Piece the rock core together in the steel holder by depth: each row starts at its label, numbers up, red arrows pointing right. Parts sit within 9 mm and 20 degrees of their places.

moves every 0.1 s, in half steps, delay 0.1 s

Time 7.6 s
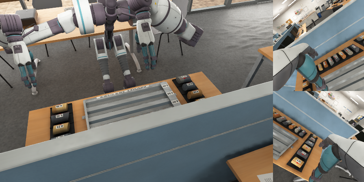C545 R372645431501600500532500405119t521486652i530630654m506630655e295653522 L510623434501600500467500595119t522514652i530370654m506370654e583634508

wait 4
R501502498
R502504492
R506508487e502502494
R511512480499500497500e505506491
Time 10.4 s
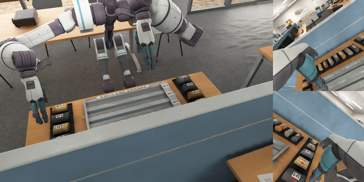C545 R390670396503600491531490405119t521486652i530630654m506630655e304652505 L510624434501600500467500595119t522514652i530370654m506370654e583634508

hold
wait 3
R502500501
hold
hold
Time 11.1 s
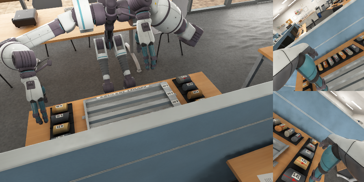C545 R390670396503599490531490406119t521486652i530630654m506630655e304653505 L510623434501600500467500595119t522514652i530370654m506370654e583634508

hold
R511516485t500503501i500497501m500497500 L519516506t500497501i500503501m500503500e531490527
R523536469500498500500t500506501i500494501m500493500 L541536511497502501500t500494501i500506501m500507500e563478558
R541560450500496500500t500509501i500491501m500490500 L574560518t500491501i500509501m500510500e595474596
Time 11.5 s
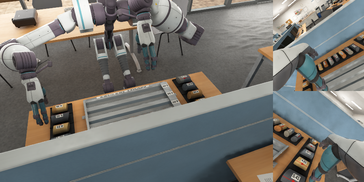C545 R392674393504599490532490406118t521489653i530627655m506627654e307657502 L514627435501600500468501595118t522511653i530373655m506373654e589631514

R552574437500496500500t500511501i500490500m500489500 L597580525497502501500t500489500i500510500m500511500e598498612
R554576438500496500500t500511500i500490500m500489500 L608588529496500501500t500489500i500510500m500511500e589534615
R545566445497496501500t500511500i500490500m500489500 L608590529496502501500t500489500i500510500m500511500e575554613
R532548460497498501500t500510500i500489500m500489500 L606586530496502501500t499489500i500511500m500511500e564552613
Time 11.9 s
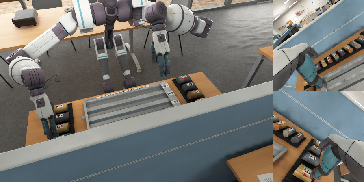C545 R402688380504599491535490407091t522503653i530613655m506614654e319670493 L535645441501600497469503595091t522498653i530386655m506386654e607636537

R521532475t500510500i500489500m500489500 L603586532t500489500i500511500m500511500e555544615
R508514488t500511500i500489500m500489500 L604586530496500499500t500489500i500511500m500511500e548538617
R503506497t500510500i500490500m500489500 L604586530496502499500t500489500i500510500m500511500e540530616
Rt500509500i500489500m500489500 L604588530496502499500t500490500i500511500m500511500e535526619
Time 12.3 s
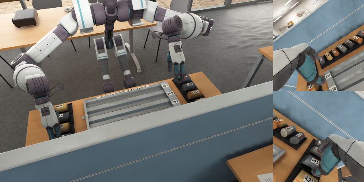C545 R405693377504599490535490407065t522515653i530600655m506600655e322673490 L557663447502600495470505595064t522484653i530400655m506400654e618644562

Rt500509500i500495500m500495500 L605588528496500499500t500492500i500505500m500505500e531514617
R500500500t500502500i500495500m500496500 L605588528496500499500t500498500i500505500m500504500
Rt500502500i500498500 L603584527496500499500t500498500i500502500
Ri500497500 L591576525496502501500i500503500
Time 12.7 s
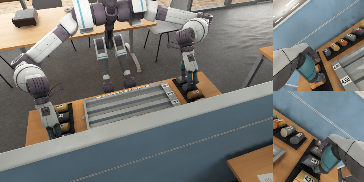C545 R405693377504599490535489407052t522521653i530593655m506593654e322673490 L580682453503600492471508595051t522478653i530407655m506407654e623647585

Rt500506499i500495499m500497499 L575564522496502501500t500494499i500506499m500503499
Rt500502500i500500499m500499500 L556546516496500499500t500499500i500500499m500501500
Ri500501500 L537532510i500498500
L518516504m500499501
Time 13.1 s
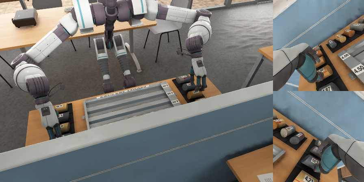C545 R405693377504599490535489407047t521524653i530591654m506592654e322673490 L592692457503599490472510595046t521476653i530409654m506408654e623647596

Rm500501500 Lm500499500
hold
L500500500
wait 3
R498516499500498500500
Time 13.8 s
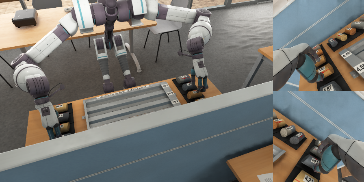C545 R405693377504599490535489407049t521523653i530592655m506593654e322673490 L593693457503599490471510595048t521476653i530407655m506407654e623647597

R497534497
R496546499
R498544499
R500534500
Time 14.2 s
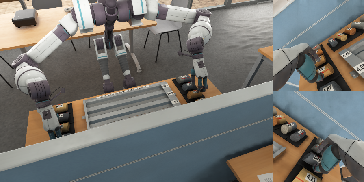C545 R405701376504599490536489407049t521523653i530592655m506593654e322675492 L593693457503599490471510595048t521476653i530407655m506407654e623647597

R500524500
R500512500
R500506500
hold
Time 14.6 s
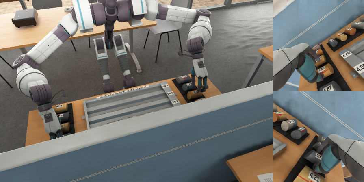C545 R405704376504599490536489407049t521523653i530592655m506593654e322676493 L593693457503599490471510595048t521476653i530407655m506407654e623647597

hold
hold
R500504500t500504500i500496500m500497500
R500508500t500506500i500495500m500495500
Ri500495500
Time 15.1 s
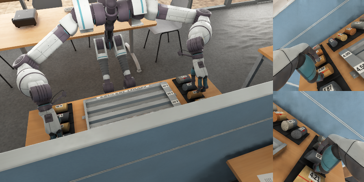C545 R405705376504599490536489407045t522526653i530590655m506591654e322677493 L593693457503599490471510595048t521476653i530407655m506407654e623647597

R500504500t500501500i500499500m499500500
Rt501511498i500492498m500497499
Rt502523494i500485496m500493497
Rt503531491i500479495m501490497
R500502500
R500492500m500490498
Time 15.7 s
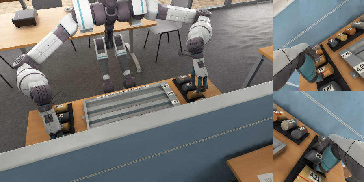C545 R405705376504599490535489407041t522529653i530589655m506590654e322677493 L593693457503599490471510595048t521476653i530407655m506407654e623647597

R500478500t502529492i499479495
R500454500m500489497
R503434503500498500500
R520424515500486500500
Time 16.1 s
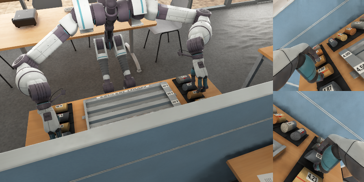C545 R405697376504599490536490407041t522528653i529589655m506589654e322675491 L593693457503599490471510595048t521476653i530407655m506407654e623647597

R541430530500472500500
R569452552500452500500
R592478568500434500500
R604492576502426501500
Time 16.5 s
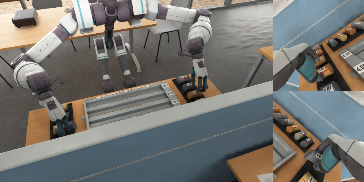C545 R418688387506599491564489424041t521528653i529589655m506589654e324673489 L593693457503599490471510595048t521476653i530407655m506407654e623647597

R605492578503426499500
R605492578503426499500
R605492576503426499500
R607496577503426499500e568518453
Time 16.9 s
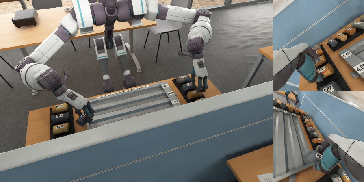C545 R440686403509600496594490468041t521528653i529589655m506589654e333677482 L593693457503599490471510595048t521476653i530407655m506407654e623647597

R607496577503426499500
R607496577503426499500
R607496577503426499500
R607498577503426499500
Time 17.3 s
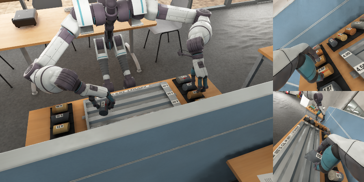C545 R462686420510599501597490520041t521528653i529589655m506589654e351680471 L593693457503599490471510595048t521476653i530407655m506407654e623647597

R609498580504426501500
R609498580502426501500
R609498578502426501500
R609498578502426501500e631482459
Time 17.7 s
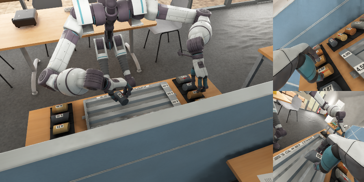C545 R484686437508599506573490568041t521528653i529589655m506589654e377682462 L593693457503599490471510595048t521476653i530407655m506407654e623647597

R611498580502426501500e617444452
R608498582500426500500e612422452
R607500579500426500500e619410457
R609500580500426500500e628396464
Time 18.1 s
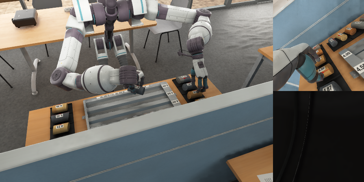C545 R506687454503599510527490596041t521528653i529589655m506589654e402668453 L593693457503599490471510595048t521476653i530407655m506407654e623647597

R607502579500430500500e635388474
R593502570500438500500e626392488
R578502559500448500500e616404500
R555504543500462500500e584430506
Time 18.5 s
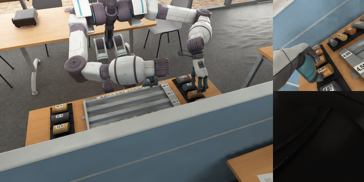C545 R526688469498599510481489598041t521528653i529589655m506589654e429646450 L593693457503599490471510595048t521476653i530407655m506407654e623647597

R537506529500474500500e558450508
R517504512500486500500e528472505
Re510488501
hold
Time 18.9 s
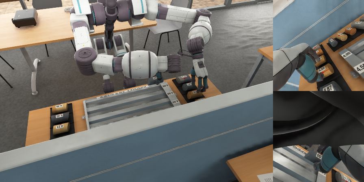C545 R531690472496599510468489594041t521528653i529589655m506589654e437640451 L593693457503599490471510595048t521476653i530407655m506407654e623647597

hold
R499516497499502497500 L502518501
R498534493 L506538502
R498548493500502500500 L504550499
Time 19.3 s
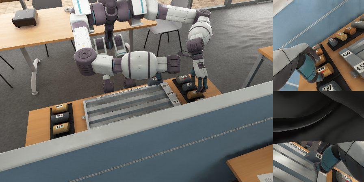C545 R530693472497599510469490595041t521528653i529589655m506589654e436642451 L593697457503599490471510595048t521476653i530407655m506407654e623648597

R501550496e503522503 L503546499
R502546501e505518504 L500534500
R503534503e505516504 L499520502
R503524503e503514503 L497512501
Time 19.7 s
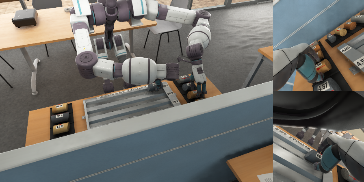C545 R531703471497599510470490595041t521528653i529589655m506589654e437646452 L594705457503599490471510595048t521476653i530407655m506407654e623650597

R504514501e506508502
R504506499e504502501
R504504501e504500501
hold
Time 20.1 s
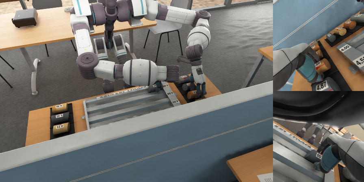C545 R532705472497599510470490595041t522528653i529589655m506589654e438647452 L594705457503599490472510595048t521476653i530407655m506407654e623650597

hold
L502502501
hold
hold
hold
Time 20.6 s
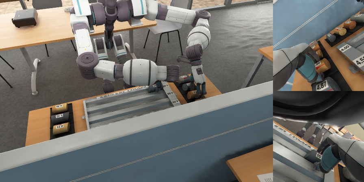C545 R532705472497599510470490595041t522528653i529589655m506589654e438647452 L594705457503599490471510595048t521476653i530407655m506407654e623650597

hold
L503500499
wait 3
Rt501515497i500489498m500495499 L500504500t500496500i500504500m500503500
Rt501500500i500499500m500499500 L500508500t500495500i500505500m500505500
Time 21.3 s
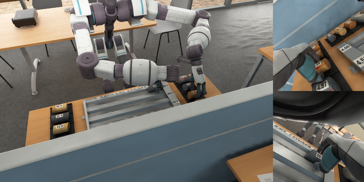C545 R532705472497599510470490595041t522528653i530589655m506589654e438647452 L594706457503599490472510595048t521476653i530408655m506408654e623650597

Rt500499500i500501500m500501500 L500508500t500495500i500505500
Lt499500500i500501500m499500500
R500502500t499500500i500501500m500501500 Lt501489498i500508498m500503499
R500500500t500499500i500501500m500501500 Lt502478495i500515497m500507498
R500492500t500497500i500503500m500504500 Lt503469492i500520495m501510497
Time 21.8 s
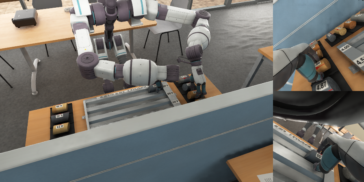C545 R532705472497599510470490595045t522526653i530591655m506591655e438647452 L594706457503599490472511595042t521473653i530410655m506410654e623650597

R500480500m500503500 L502502501t503471492
R500464500i500501500m500501500 L500492500t503470492i499521495m500511497
R499454496m500499500 L500478500
R486448479500508500500e478472491 L500454500
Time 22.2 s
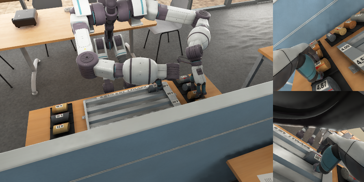C545 R532700472497599510470490595050t522523653i530593655m506594655e437645452 L594705457503599490471510595040t522472653i530411655m506411654e623650597

R469452458500520500500e452470485 L496434501
R446466428500534500500e420478480 L477424501
R429484403502544501500e403494481 L453426497
R421492388502550501500e396502485 L420450495
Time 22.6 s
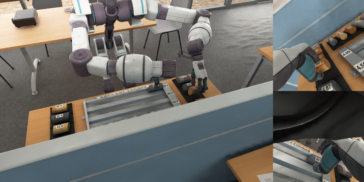C545 R524691460498600510487490599050t522523653i530593655m506593655e423640448 L591692457503599490471511595040t522472653i529411655m505411654e623647595

R421494388500550500500e394498491 L395476493500498500500
R422496390501550498500e399494494 L384492494
R423496393501550498500e406494499 L382494495
R422498390500550500500e417500502 L382496495502498501500
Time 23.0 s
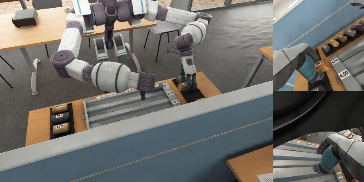C545 R508690437503599511524489596050t522523653i530593655m506593655e401639447 L569687455503599489470511595040t522472653i529411655m505411654e621652582

R422498390498548499500e420496506 L384500494
R423500393498548499500e429494506 L397504494
R423500393498550499500e434498508 L413508495
R423500393498550499500e440502510 L437512499500498500500
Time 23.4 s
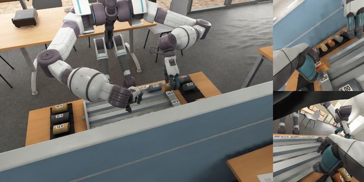C545 R492690413506599509557489582050t522523653i530593655m506593655e386639448 L546688454503599490469510595040t522472653i529411655m505411654e616658565

R423502393498550499500e446498510 L458516499
R425506394499550502500e457496509 L479510500
R427504396497548501500e464496507
R434506407498542499500e470500509 Lt502470491i500520495m501509497
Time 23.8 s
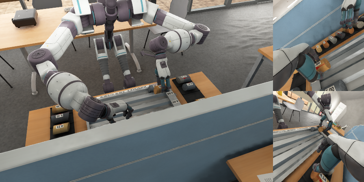C545 R476690390508599507583489555050t522523653i530593655m506593655e377639450 L538690454503599490468511594040t522472653i529411655m505411654e614661561

R444508421498536499500e479500506
R460512443497528501500
R474514462497518501500
R489508482
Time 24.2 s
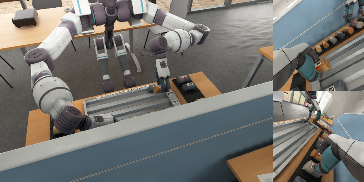C545 R465692374510599504594489534050t522523653i530593655m506593655e375639450 L539690454503599490469511594040t521472653i529411655m506411654e614661561

R497504495498502499500
hold
hold
hold
